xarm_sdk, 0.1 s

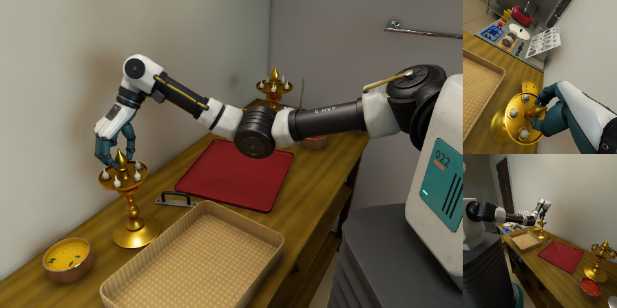R 611 -416 253, -1 -1 -100, 81 59 -1, 26, tips 15 26 124, 24 67 125, 6 67 125, -10 41 66, -22 39 60. Base. Camera 420 342 728, -10 -84 -54, -99 13 -2
arm.set_servo_cartesian([610.8, -415.6, 252.5, -179.5, 0.0, 125.8])
arm.set_gripper_position(228)
arm.move_thumb(15.2, 26.5, 124.1)
arm.move_index(23.6, 67.5, 125.2)
arm.move_middle(6.4, 67.0, 125.1)
arm.move_ring(-9.6, 40.6, 65.6)
arm.move_little(-21.5, 39.1, 59.6)
base.move(0.0, 0.0, 0.0)

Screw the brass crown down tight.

arm.set_servo_cartesian([611.7, -414.9, 253.4, -179.9, 0.2, 133.8])
arm.set_gripper_position(97)
arm.move_thumb(15.2, 31.5, 123.1)
arm.move_index(23.6, 64.5, 124.2)
arm.move_middle(6.4, 64.0, 124.1)
arm.move_ring(-9.6, 40.7, 65.7)
arm.move_little(-21.4, 39.1, 59.6)
